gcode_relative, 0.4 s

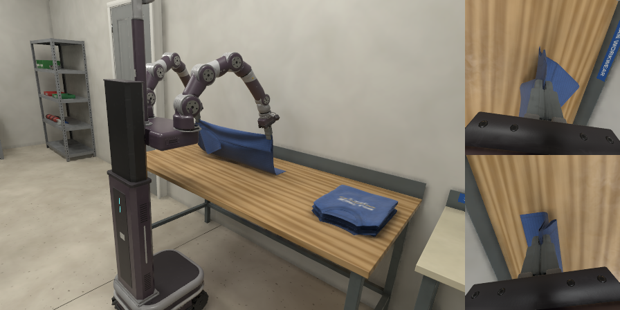R 550 -316 251, 30 -8 -95, -95 0 -30, 5. L 555 308 252, 30 7 -95, 95 -2 30, 4. Base. Camera -765 -1225 617, 71 64 -29, 68 -73 4

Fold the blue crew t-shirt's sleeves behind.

T1 G91 G1 X-19.6 Y0.1 Z-16.6 A-0.2 B-0.7 C0.0 S0.0
T2 G91 G1 X-19.5 Y0.1 Z-16.6 A0.4 B-0.5 C0.0 S0.3
